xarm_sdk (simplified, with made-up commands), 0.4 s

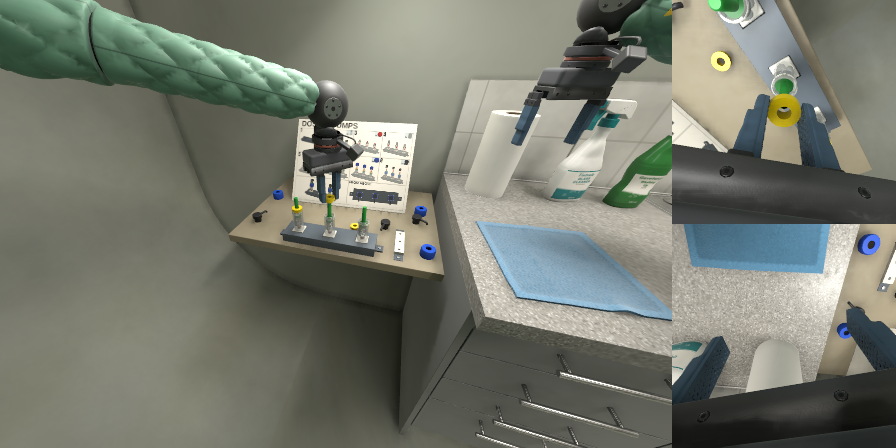R 599 -487 302, 0 0 -100, 0 100 0, 110. L 663 -33 152, 0 0 -100, -44 90 0, 28. Camera 148 -11 429, 81 -6 -58, -8 -100 0
right.set_servo_cartesian([598.7, -486.5, 301.7, 179.9, 0.0, -180.0])
right.set_gripper_position(850)
left.set_servo_cartesian([662.6, -32.7, 151.7, -179.9, 0.0, -154.1])
left.set_gripper_position(214)

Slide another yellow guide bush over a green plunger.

right.set_servo_cartesian([598.7, -486.3, 301.7, 179.8, 0.0, -179.9])
left.set_servo_cartesian([662.8, -33.2, 128.2, -179.8, 0.0, -154.2])
left.set_gripper_position(192)
